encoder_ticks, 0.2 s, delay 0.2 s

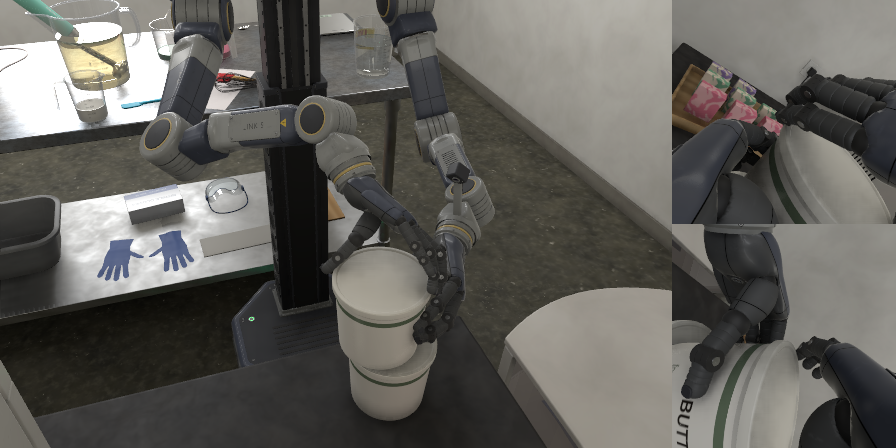R joints 16 66 -60 74 26 -60 -23, 704 -72 239, 60 -38 -70, 56 83 3, 96, tips 14 -29 113, 21 121 114, 4 120 115, -13 117 116, -29 113 96. L joints 3 42 -23 55 78 -31 18, 699 -42 194, 16 -97 -21, -99 -16 0, 96, tips 15 17 120, 21 -107 124, 4 -106 125, -13 -102 122, -28 -100 104. Torso joints 648. Camera 1203 -289 750, -76 23 -61, 30 96 0
2234,2794,1370,2885,2338,1369,1789,96,14,-29,113,21,121,114,4,120,115,-13,117,116,-29,113,96,2080,2523,1792,2675,2933,1696,2256,96,15,17,120,21,-107,124,4,-106,125,-13,-102,122,-28,-100,104,648

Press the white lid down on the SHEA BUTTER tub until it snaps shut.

2215,2810,1358,2860,2342,1379,1805,96,16,-24,116,21,116,116,4,118,118,-13,116,117,-29,112,97,2089,2531,1799,2663,2948,1681,2238,94,14,12,121,21,-103,125,4,-105,125,-12,-100,122,-28,-100,104,647
